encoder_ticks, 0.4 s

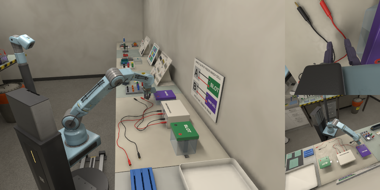R joints 50 44 39 81 -26 66 -85, 622 -217 59, 21 27 -94, 78 -63 0, 28. Torso joints 363. Base. Camera -526 -983 749, 74 51 -44, 56 -83 -2
2612,2552,2493,2966,1747,2795,1076,28,363,0,0,2048

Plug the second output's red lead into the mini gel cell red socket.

2547,2619,2523,2878,1669,2913,884,28,363,0,0,2048
